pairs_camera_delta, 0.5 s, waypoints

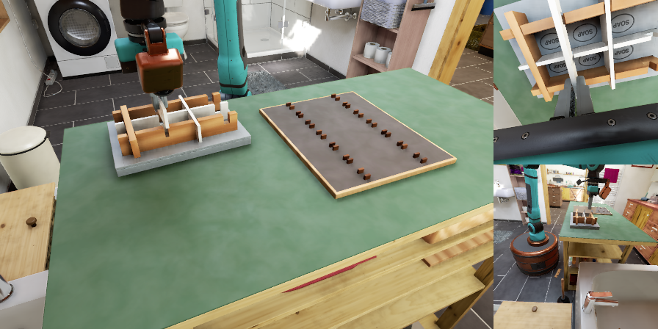R -173 -125 617, 0 79 61, 91 -25 32, 5. Base. Camera 1253, 0 -79 -62

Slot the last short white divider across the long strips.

position x=+0 y=+9 z=+7 grip=-5 | base forward=+0 left=+0 turn_left=+0.0
